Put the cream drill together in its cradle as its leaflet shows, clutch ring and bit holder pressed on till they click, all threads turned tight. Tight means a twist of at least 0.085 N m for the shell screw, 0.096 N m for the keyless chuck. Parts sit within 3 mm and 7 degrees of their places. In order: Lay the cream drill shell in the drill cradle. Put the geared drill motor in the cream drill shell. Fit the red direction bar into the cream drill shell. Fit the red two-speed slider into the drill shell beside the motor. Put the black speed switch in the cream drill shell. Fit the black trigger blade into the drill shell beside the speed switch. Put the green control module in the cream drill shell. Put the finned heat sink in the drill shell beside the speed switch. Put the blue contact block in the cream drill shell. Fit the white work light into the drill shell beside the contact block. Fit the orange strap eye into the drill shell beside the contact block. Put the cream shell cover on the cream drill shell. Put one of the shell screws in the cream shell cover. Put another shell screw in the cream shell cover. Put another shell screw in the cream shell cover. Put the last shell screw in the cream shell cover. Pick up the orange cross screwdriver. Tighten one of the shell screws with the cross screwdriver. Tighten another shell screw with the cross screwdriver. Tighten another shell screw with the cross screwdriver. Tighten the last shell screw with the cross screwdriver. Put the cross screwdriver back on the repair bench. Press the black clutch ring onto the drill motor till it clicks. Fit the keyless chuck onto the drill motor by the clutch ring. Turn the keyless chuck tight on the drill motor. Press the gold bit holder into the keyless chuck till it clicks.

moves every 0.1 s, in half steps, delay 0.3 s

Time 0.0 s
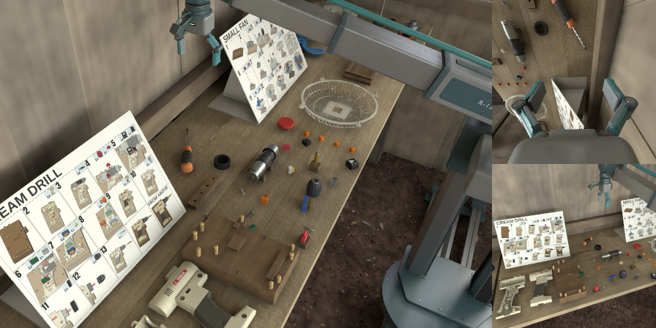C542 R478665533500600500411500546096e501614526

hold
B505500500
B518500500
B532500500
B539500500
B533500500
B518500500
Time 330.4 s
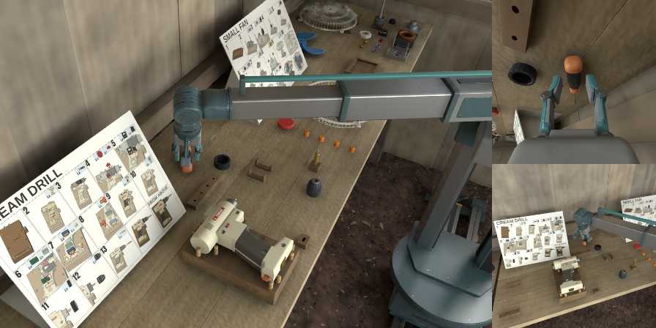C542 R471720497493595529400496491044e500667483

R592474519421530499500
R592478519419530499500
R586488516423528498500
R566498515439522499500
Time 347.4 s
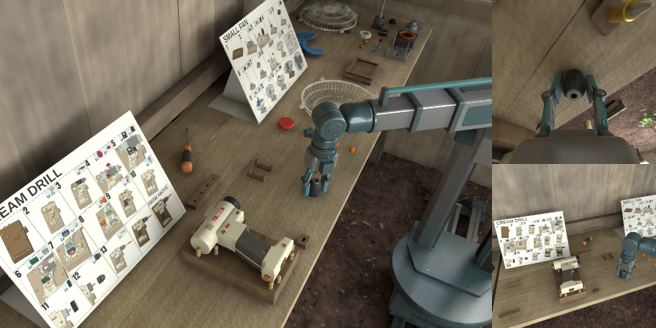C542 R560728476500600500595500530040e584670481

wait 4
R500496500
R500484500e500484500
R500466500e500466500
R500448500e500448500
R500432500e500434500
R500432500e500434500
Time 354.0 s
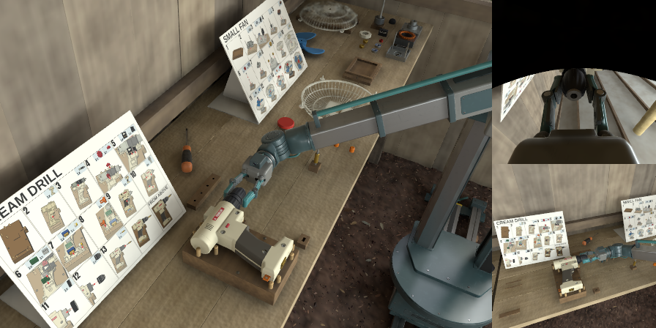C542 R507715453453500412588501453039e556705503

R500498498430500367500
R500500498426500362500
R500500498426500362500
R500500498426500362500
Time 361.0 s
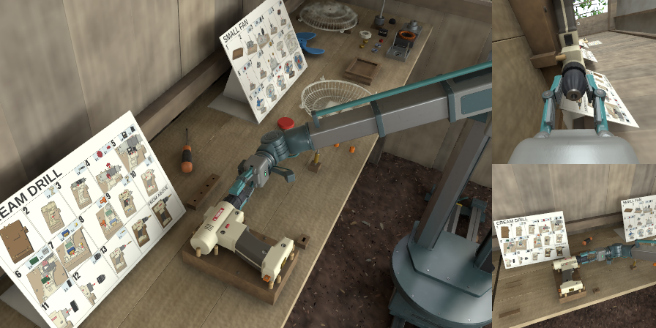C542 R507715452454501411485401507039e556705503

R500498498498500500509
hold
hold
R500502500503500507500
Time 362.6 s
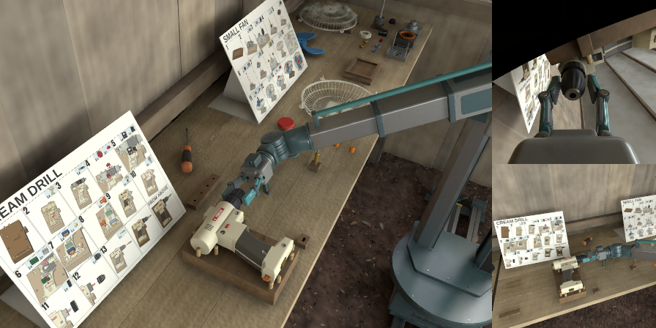C542 R506715452453500411586478455048e556705503

R500500500570500633500
R500500500570500633500
R500500500570500633500
R500500500570500633500
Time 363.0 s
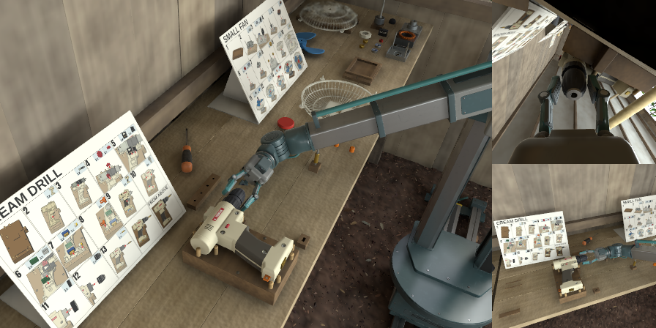C542 R506715452453500412577549459048e556705503

R500500500570500633500
R500500500568500627500
R500500500550500593500
R500500500528500554500
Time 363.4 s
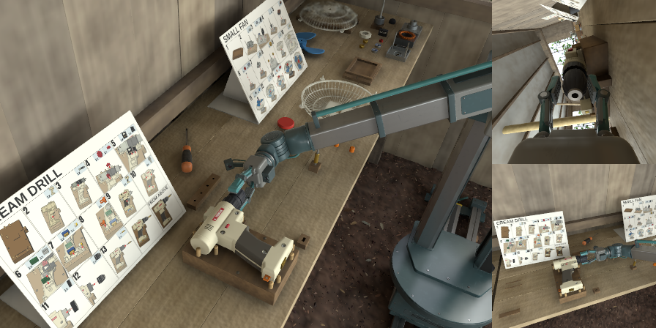C542 R506715452453500412519598490048e556705503

hold
R500500500503500507460
R500500500500500500460
R500500500500500498460
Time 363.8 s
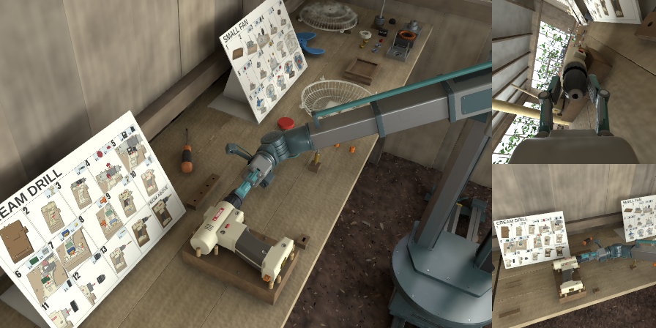C542 R506715452453500412462590520048e556705503

R500500500500500498460
R500498500500500500460
hold
R500498500497500493500
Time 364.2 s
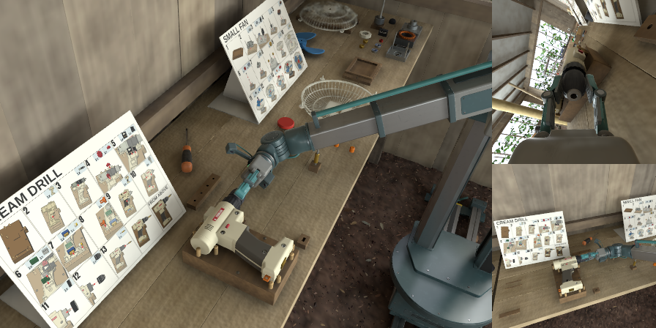C542 R506715452453500412461590521040e556705503

R500498500477500459500
R500498500456500418500
R500498500440500387500
R500498500432500373500
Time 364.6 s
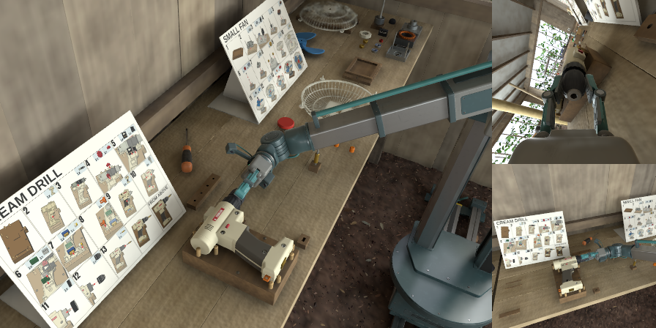C542 R506715452453500412463591520039e556705503

R500498500429500369500
R500498500430500367500
R500498500428500366500
R500498500428500366500
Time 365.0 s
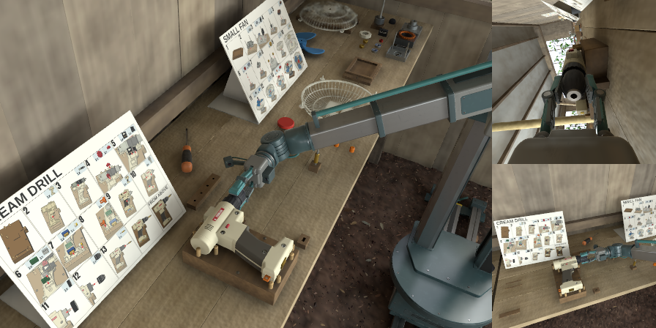C542 R506715452453501412521597490039e556705503

R500498500428500366500
R500498500428500366500
R500498500428502366500
R500498500428502366500
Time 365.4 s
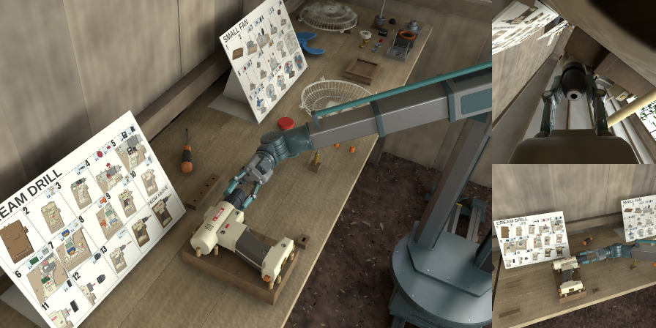C542 R506715452454501411573557462039e556705503

R500498500430502367500
R500498500430500367500
R500498500430500367500
R500498500430500367500
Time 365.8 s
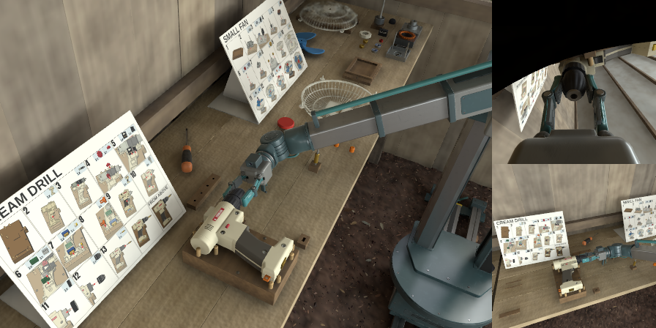C542 R506715452454501411583466456039e556705503

R500498500430502367500
R500498500432502373500
R500498500450500407500
R500498500471500448500
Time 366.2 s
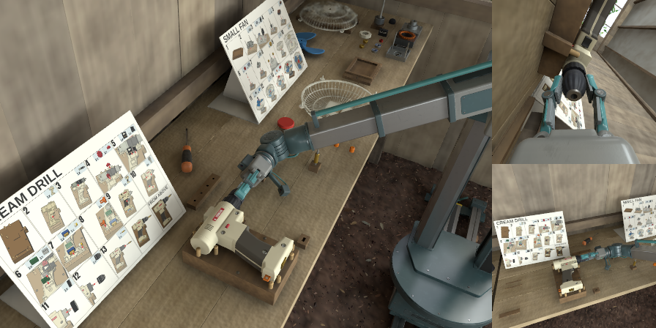C542 R506715452454501411534408482039e556705503

R500498500488500479500
hold
hold
hold
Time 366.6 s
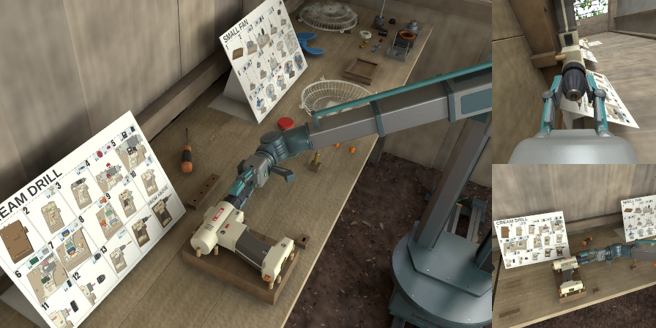C542 R506715452454501411485401507039e556705503

R500498500498500502510
R500498500498500502509
hold
R500502500500500500500
R500502500512500523500
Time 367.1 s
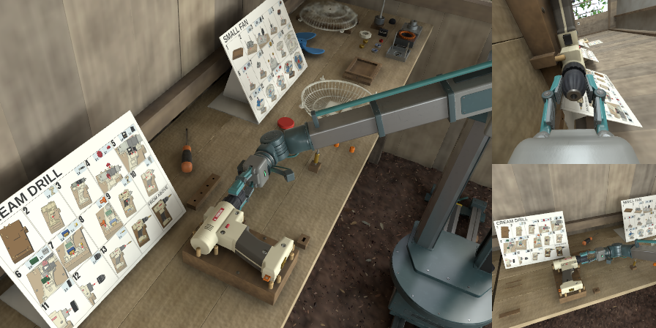C542 R506715452454501411484402507039e556705503

R500500500533500561500
R500500500552500599500
R500500500564500622500
R500500500569500631500
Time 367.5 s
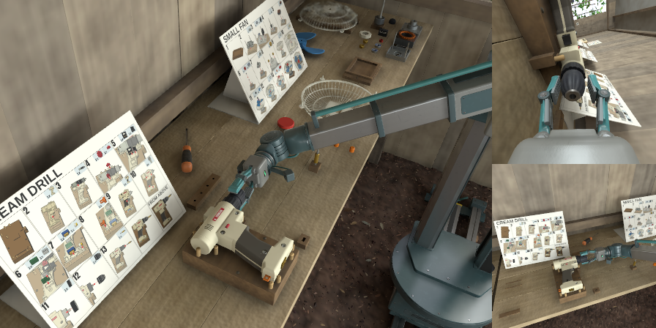C542 R506715452454500411486401507048e556705503

R500500500568500633500
R500500500570500633500
R500500500570500633500
R500500500570500635500
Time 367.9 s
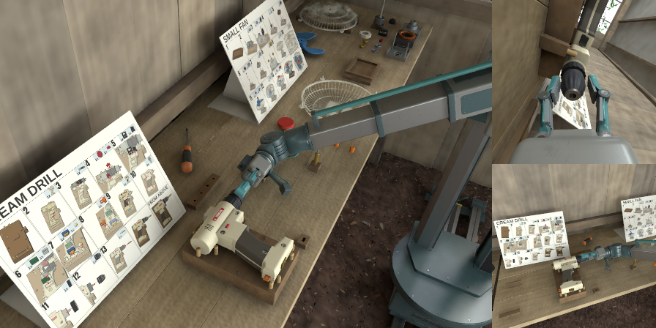C542 R506715452454500411535408481048e556705503

R500500500570500635500
R500500500570500635500
R500500500570500633500
R500500500570500633500
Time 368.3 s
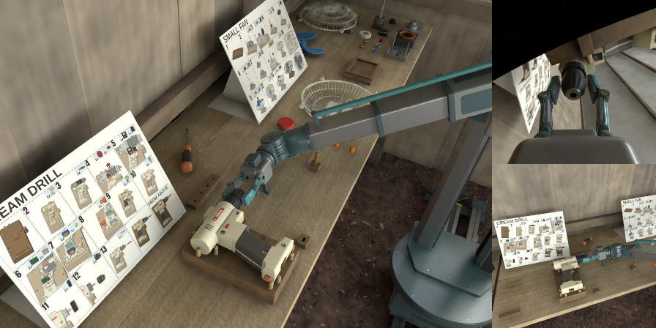C542 R506715452453500411586478455048e556705503

R500500500570500633500
R500500500570500633500
R500500500570500633500
R500500500570500633500
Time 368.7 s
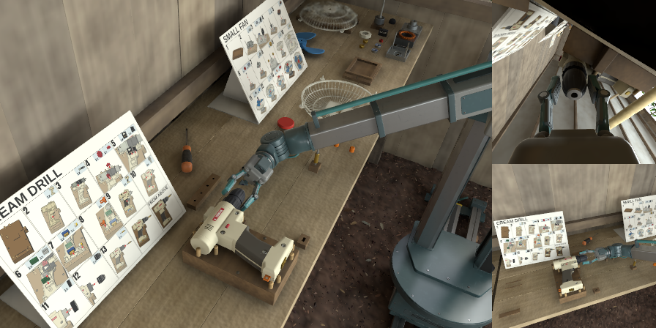C542 R506715452453500412572558462048e556705503

R500500500570500635500
R500500500560498613500
R500500500539500573500
hold
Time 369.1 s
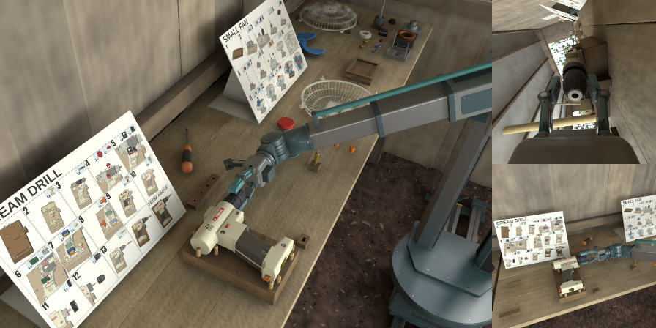C542 R506715452453500412520598490048e556705503

R500500500506500511500
R500500498502500502460
R500500500500500500460
R500500500500500500460
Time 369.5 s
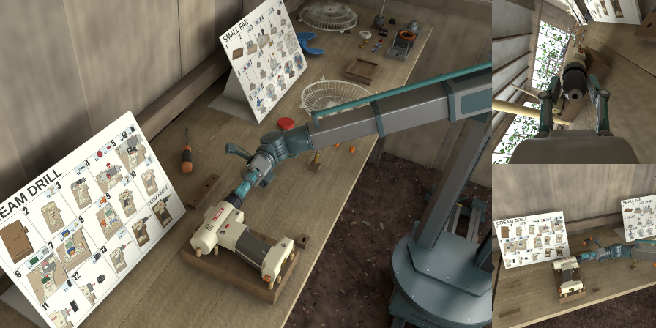C542 R506715452453500411462590520048e556705503

hold
R500500500
R500500500500500500460
R500498498500500500490
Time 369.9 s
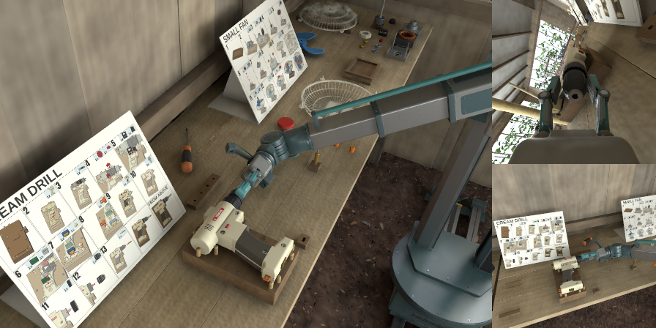C542 R506715452453500411461590521048e556705503

R500498498500500500490
R500498498488500477490
R500498498467500439500
R500498498448500401500
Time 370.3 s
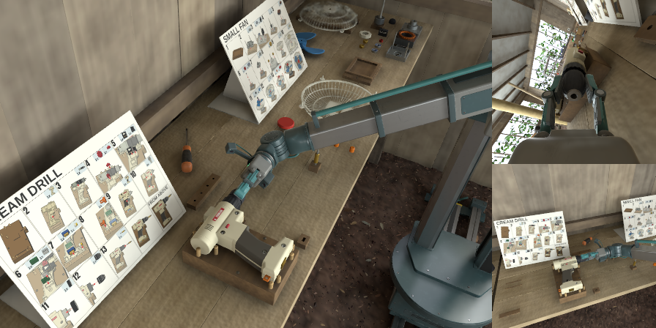C542 R506715452453500412461590521039e556705503

R500498498436500378500
R500498498431500369500
R500498498430500367500
R500498498428500366500
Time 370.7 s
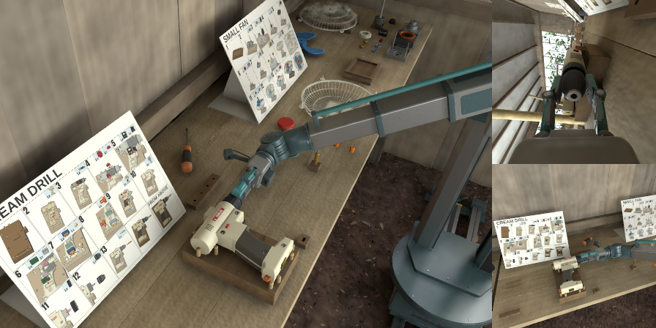C542 R506715452453501412494600504039e556705503

R500498498428500366500
R500498498428500366500
R500498498428500366500
R500496498428500366500
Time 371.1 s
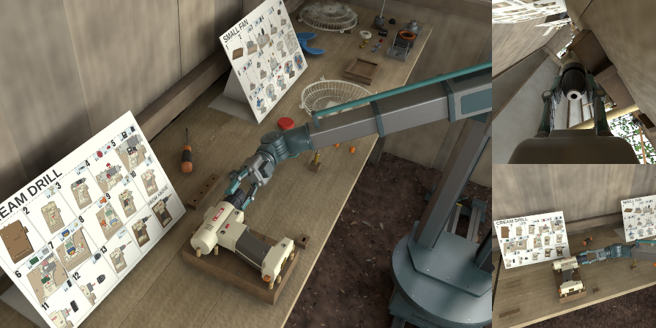C542 R506715452453501412561573469039e556705503

R500496498428502366500
R500496498430502367500
R500496500430500367500
R500498500430500367500
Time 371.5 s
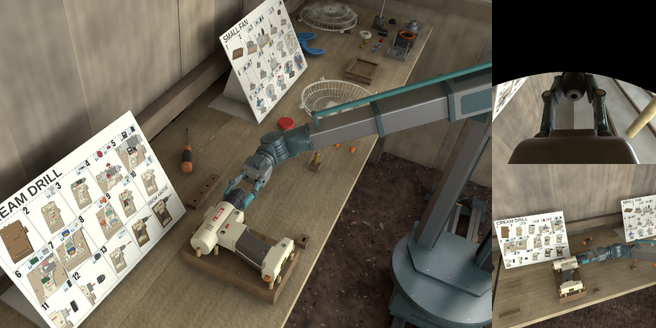C542 R506715452454501411589497454039e556705503

R498498500428502366500
R500498500428502366500
R500498498428502366500
R500498500440500389500
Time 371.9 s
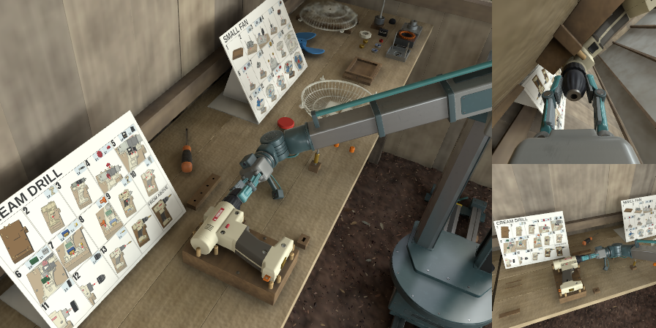C542 R506715452454501411557424469039e556705503

R500498500460500429500
hold
hold
R500498500496500497500
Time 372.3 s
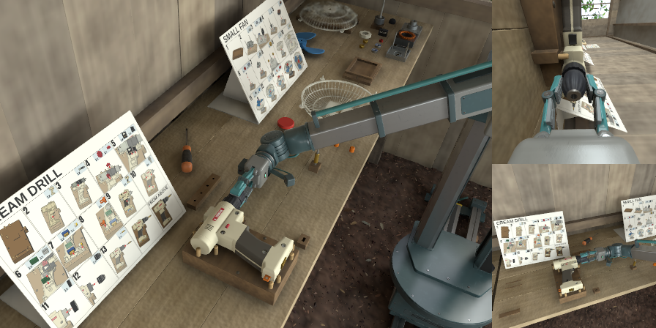C542 R506715452454501411493400503039e556705503

hold
hold
hold
hold
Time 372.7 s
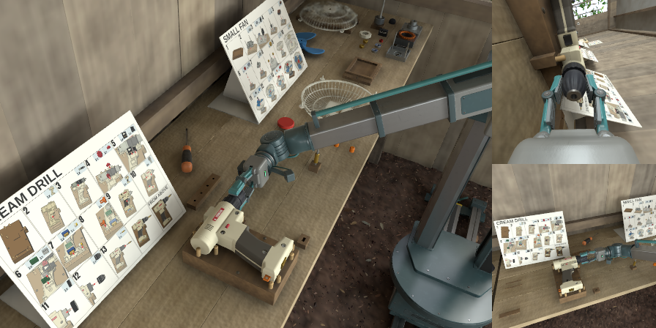C542 R506715452454501411484402507039e556705503

hold
hold
R500496500
hold
hold
R500496500498500502510
R500496500498500502509
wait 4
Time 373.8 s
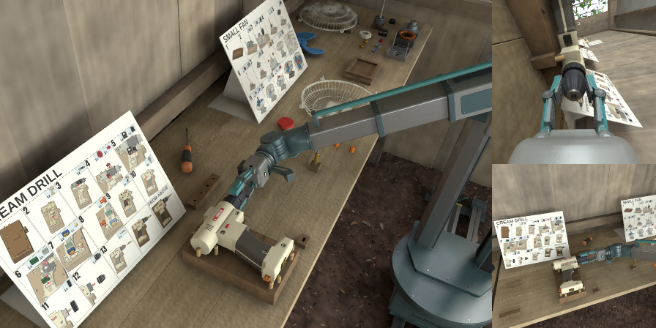C542 R506715452454501411484402507040e556705503

R500502500512500523500
R500502500533500561500
R500502500552500599500
R500500500564500622500
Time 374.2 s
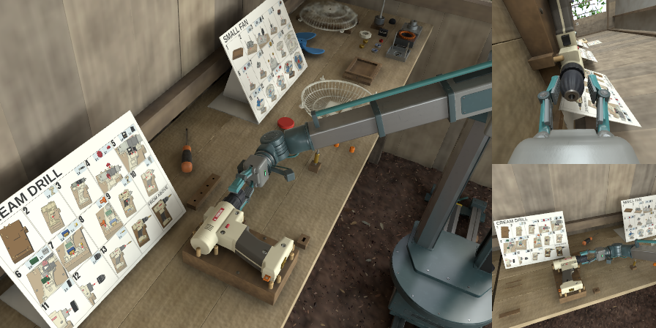C542 R506715452454500411484402508048e556705503

R500500500569500631500
R500500500570500633500
R500500500570500635500
R500500500570500635500
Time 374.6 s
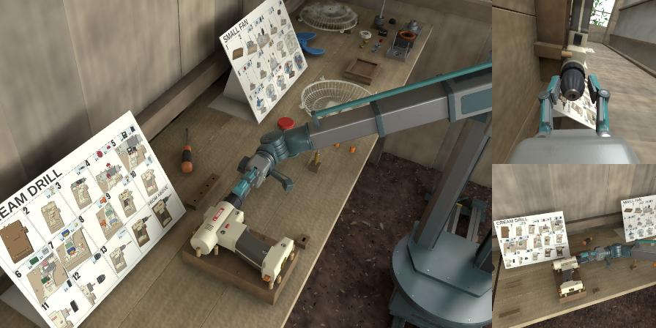C542 R506715452454500411526405486048e556705503

R500500500570500635500
R500500500570500633500
R500500500570500633500
R500500500570500633500
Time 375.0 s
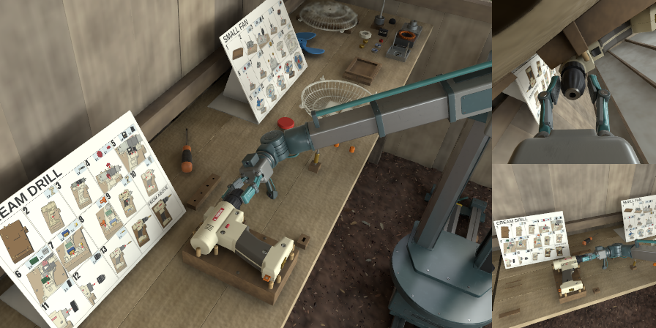C542 R506715452454500411581458458048e556705503

R500500500570500633500
R500500500570500633500
R500500500570500633500
R500500500570498635500
